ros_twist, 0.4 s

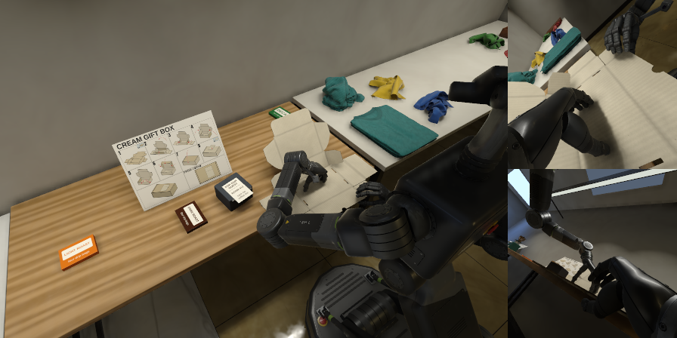R 276 -96 10, 63 69 -36, 24 26 93, 36, tips 15 21 124, 21 72 126, 4 73 125, -13 72 121, -28 75 110. L 437 14 16, 1 -2 -100, 2 100 -2, 84, tips 17 4 124, 21 -95 126, 4 -95 125, -12 -96 122, -27 -95 107. Base. Camera -121 620 943, 61 -34 -72, -52 -85 -4

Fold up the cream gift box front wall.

right_twist: {linear: {x: 0.023, y: 0.029, z: 0.068}, angular: {x: -0.13, y: 0.11, z: 0.19}}
right_gripper: {position: 0.036}
right_thumb: {thumb_x: 0.000, thumb_y: 0.000, thumb_z: 0.000}
right_index: {index_x: 0.000, index_y: 0.000, index_z: 0.000}
right_middle: {middle_x: 0.000, middle_y: 0.000, middle_z: 0.000}
right_ring: {ring_x: 0.000, ring_y: 0.000, ring_z: 0.000}
right_little: {little_x: 0.000, little_y: 0.000, little_z: 0.000}
left_twist: {linear: {x: 0.000, y: 0.001, z: 0.000}, angular: {x: 0.00, y: 0.00, z: 0.00}}
left_gripper: {position: 0.069}
left_thumb: {thumb_x: 0.000, thumb_y: 0.000, thumb_z: 0.000}
left_index: {index_x: 0.000, index_y: 0.000, index_z: 0.000}
left_middle: {middle_x: 0.000, middle_y: 0.000, middle_z: 0.000}
left_ring: {ring_x: 0.000, ring_y: 0.000, ring_z: 0.000}
left_little: {little_x: 0.000, little_y: 0.000, little_z: 0.000}
cmd_vel: {linear: {x: 0.000, y: 0.000}, angular: {z: 0.000}}
